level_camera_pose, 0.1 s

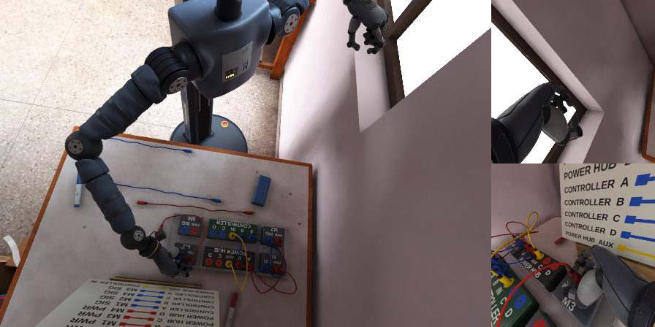R -39 995 8, 71 67 18, 25 0 -97, 6, tips 20 32 106, 18 60 107, 7 45 62, -10 43 56, -22 42 50. L 412 507 544, 31 87 -39, -54 50 67, 12, tips 17 -28 106, 17 -66 108, 6 -43 74, -10 -40 66, -21 -39 60. Base. Camera 1044, 15 92 36, 99 -16 0
R490749252571567518525500403006t500500500i500500500m500500500r500500500l500500500 L603627386531587461446550567012t500500500i500500500m500500500r500500500l500500500 B500500500

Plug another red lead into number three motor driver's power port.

R491748252569570518525501403010t500497500i500502500r500500499 Ll500500501
